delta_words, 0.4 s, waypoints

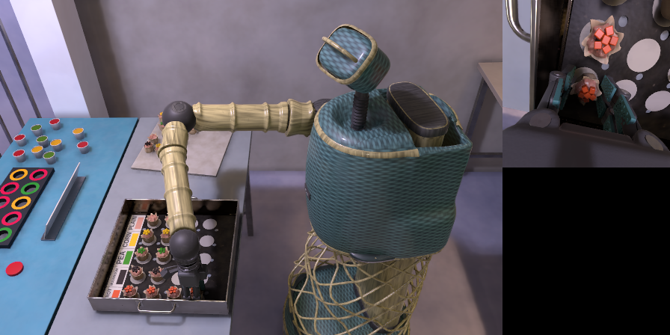R -236 1228 837, 0 100 -1, 6 1 100, 48. Base. Camera 1261, -3 65 76, 100 5 0

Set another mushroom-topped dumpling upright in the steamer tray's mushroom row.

R left 2 up 56 away 9 B500500500
